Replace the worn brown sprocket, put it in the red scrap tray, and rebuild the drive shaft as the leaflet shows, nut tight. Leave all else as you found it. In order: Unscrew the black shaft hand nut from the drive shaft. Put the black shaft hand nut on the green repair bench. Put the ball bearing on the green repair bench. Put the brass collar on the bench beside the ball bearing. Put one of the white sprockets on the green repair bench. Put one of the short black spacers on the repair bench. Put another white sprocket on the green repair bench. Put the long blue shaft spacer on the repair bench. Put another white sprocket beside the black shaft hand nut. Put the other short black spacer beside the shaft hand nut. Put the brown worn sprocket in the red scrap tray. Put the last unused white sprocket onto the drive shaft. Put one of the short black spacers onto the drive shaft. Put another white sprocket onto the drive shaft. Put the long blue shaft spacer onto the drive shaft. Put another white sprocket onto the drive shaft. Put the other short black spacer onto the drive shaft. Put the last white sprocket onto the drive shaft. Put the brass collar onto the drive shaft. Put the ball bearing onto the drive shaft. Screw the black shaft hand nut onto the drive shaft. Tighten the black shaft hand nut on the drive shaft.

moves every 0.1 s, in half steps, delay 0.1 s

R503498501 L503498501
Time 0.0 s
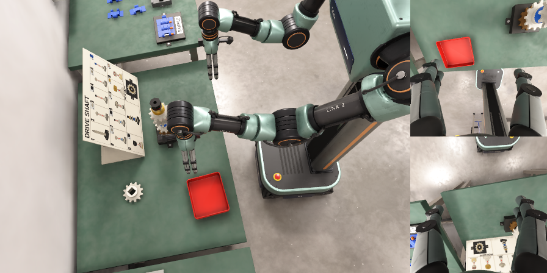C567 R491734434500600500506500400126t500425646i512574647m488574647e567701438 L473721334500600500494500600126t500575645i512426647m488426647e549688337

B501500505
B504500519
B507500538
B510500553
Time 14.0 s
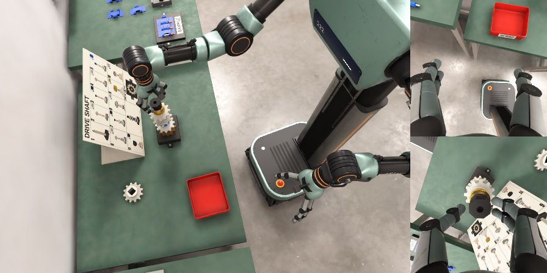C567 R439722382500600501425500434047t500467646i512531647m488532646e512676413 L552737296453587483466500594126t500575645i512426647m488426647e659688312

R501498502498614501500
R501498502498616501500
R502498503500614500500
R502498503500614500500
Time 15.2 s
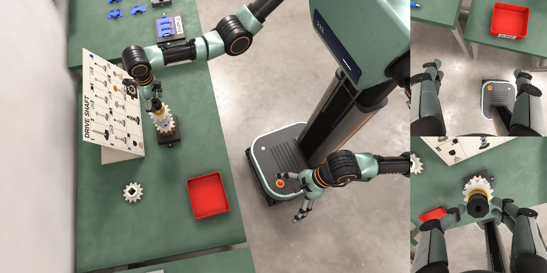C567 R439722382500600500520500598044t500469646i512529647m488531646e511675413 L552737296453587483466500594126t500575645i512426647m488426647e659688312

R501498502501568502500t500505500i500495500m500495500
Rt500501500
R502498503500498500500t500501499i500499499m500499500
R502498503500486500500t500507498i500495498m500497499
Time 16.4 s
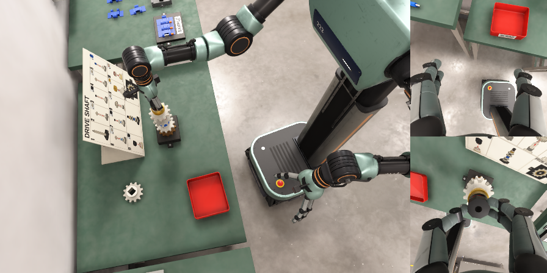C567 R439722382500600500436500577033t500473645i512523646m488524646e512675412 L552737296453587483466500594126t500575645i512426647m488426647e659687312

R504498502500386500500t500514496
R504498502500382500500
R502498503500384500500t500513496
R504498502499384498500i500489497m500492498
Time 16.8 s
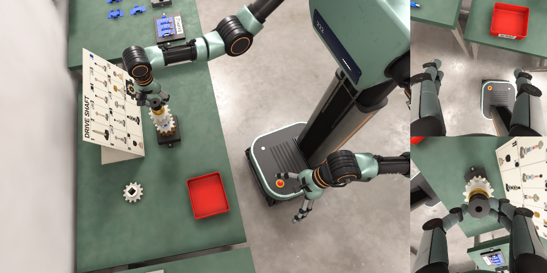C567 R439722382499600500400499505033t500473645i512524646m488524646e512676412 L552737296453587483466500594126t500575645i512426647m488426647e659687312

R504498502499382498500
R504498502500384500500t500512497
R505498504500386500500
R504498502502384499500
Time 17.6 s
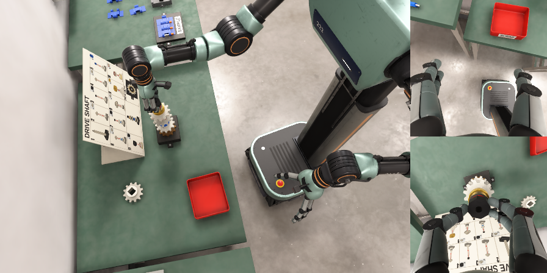C567 R439722382500600500506500400034t500474645i512524646m488525646e512676413 L552737296453587483466500594126t500575645i512426647m488426647e659688312

R505498504500384500500
R504498502500386500500
R505498504500382500500t500511497i500490498m500492498
R505498504501384502500m500493498
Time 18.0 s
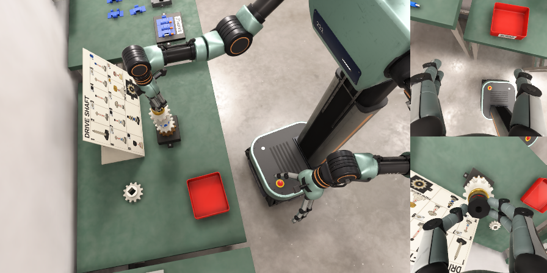C567 R439722382500600500578500437034t500473645i512523646m488524646e512676413 L552737296453587483466500594126t500575645i512426647m488426647e659687312

R505498504501382502500i500491498
R505498504502392499500
R502498503502430499500
hold
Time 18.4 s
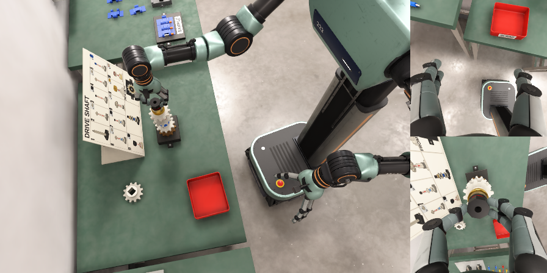C567 R439722382500600500599500511034t500472646i512523646m488524646e512676413 L552737296453587483466500594126t500575645i512426647m488426647e659687312

hold
hold
R503498505498504501500t500506499i500496499m500497500
R503498505498506501500t500499500i500499500m500499500
R502498503500508500500t500499500i500502500m500502500
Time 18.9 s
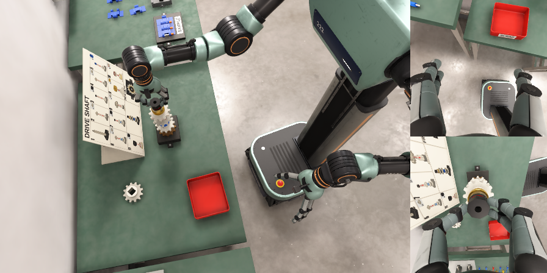C567 R439722382500600500599500516034t500472646i512523646m488524646e512676412 L552737296453587483466500594126t500575645i512426647m488426647e659688312

R502498503500516500500t500498500i500503500m500503500
R501498502500552500500t500497500i500505500m500505500
R502498503500590500500t500496500i500507500m500505500
R501498502500610500500m500504500
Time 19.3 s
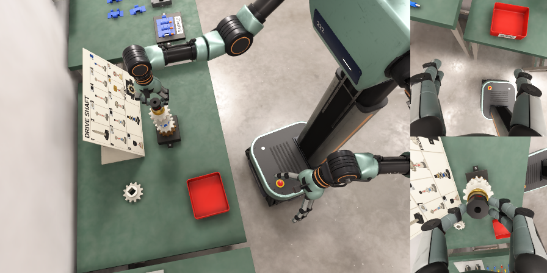C567 R439722382500600500600500498040t500469646i512525646m488526646e512676413 L552737296453587483466500594126t500575645i512426647m488426647e659688312

R501498502500614500500t500499499m500503500
R501498502500616500500
R501498502500616500500t500501500i500501500
R503498501500616500500
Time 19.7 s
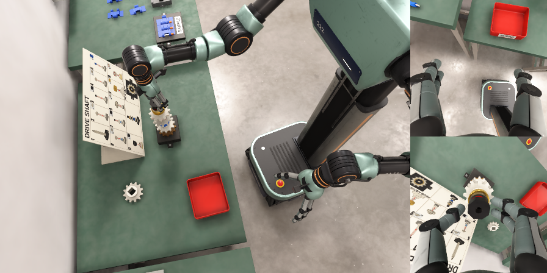C567 R439722382500600500567500426047t500467645i512531646m488530646e512675413 L552737296453587483466500594126t500575645i512426647m488426647e659688312

R503498501500616500500
R503498501500618500500
R502498503500616500500
R501498502500616500500
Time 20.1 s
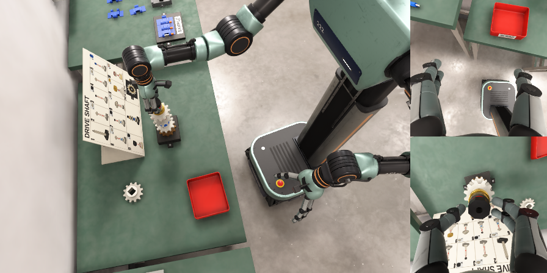C567 R439722382500600500490500401047t500467646i512531646m488531646e512675412 L552737296453587483466500594126t500575645i512426647m488426647e659688312

R501498502500616500500
R501498502501616502500
R502498503501614502500
R504498502498618501500
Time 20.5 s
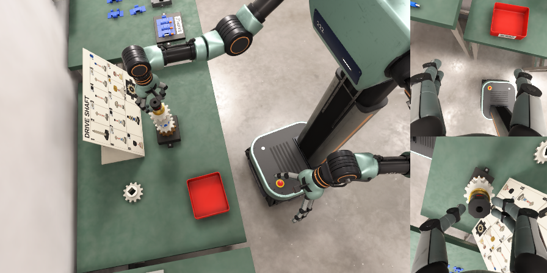C567 R439722382500600501420501441047t500467646i512531646m488531646e511675412 L552737296453587483466500594126t500575645i512426647m488426647e659688312

R503498501498616501500
R501498502500618500500
R501498502500616500500
R501498502500614500500
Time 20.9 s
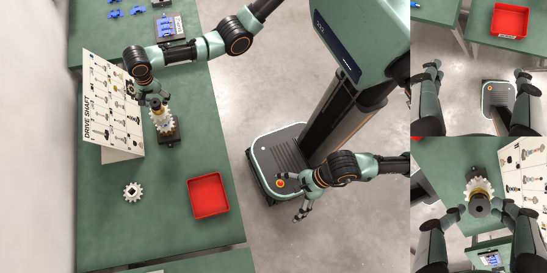C567 R439722382500600500402500521047t500467646i512531646m488531646e512675412 L552737296453587483466500594126t500575645i512426647m488426647e659688312

R504498502500614500500
R501496502500618500500
R501498502500618500500
R501498502501618502500
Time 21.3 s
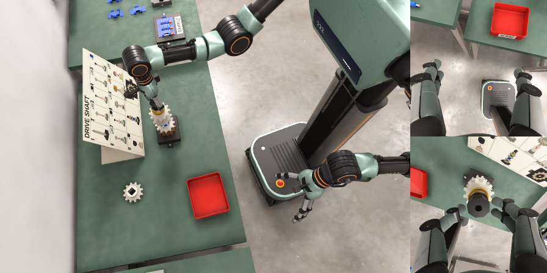C567 R439722382500600500449500586047t500467646i512531646m488531646e512675413 L552737296453587483466500594126t500575645i512426647m488426647e659688312

R504500502501616502500t500505500i500496500m500497501
R503498501498616501500i500495500m500496501
R501498502498610501500t500506499
R500498504500566500500t500500499i500495500m500495500
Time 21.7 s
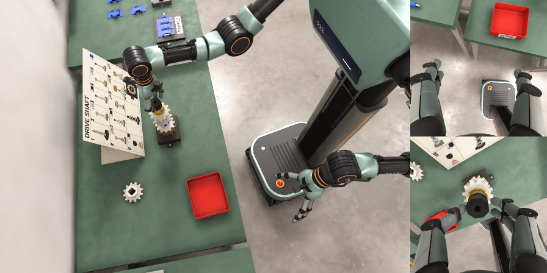C567 R439722382500600500531500595042t500470646i512529646m488529647e512676412 L552737296453587483466500594126t500575645i512426647m488426647e659688312

R502498503t500502499i500499500m500499499
R502498503500498500500t500507499i500497500m500496499
R502498503500486500500t500515497i500493498m500492498
R502498503500448500500t500521493i500487496m500486496
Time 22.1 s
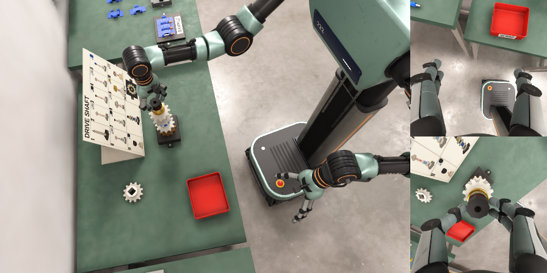C567 R439722382500600500556500583037t500471645i512525646m488526646e512676413 L552737296453587483466500594126t500575645i512426647m488426647e659688312

R502498503500408500500
R505496504500388500500t500519494i500488497
R503496505500384500500t500516495i500489497m500489497
R503496505500382500500i500490497m500490497
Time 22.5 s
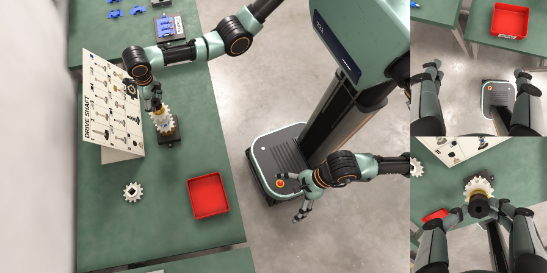C567 R439722382500600500505500600033t500474645i512524646m488523646e512676412 L552737296453587483466500594126t500575645i512426647m488426647e659688312

R503496505500380500500t500515496i500490498m500491498
R503496505500384500500t500514496i500491498
R502496503500382500500
R502498503500382500500t500513497m500491498
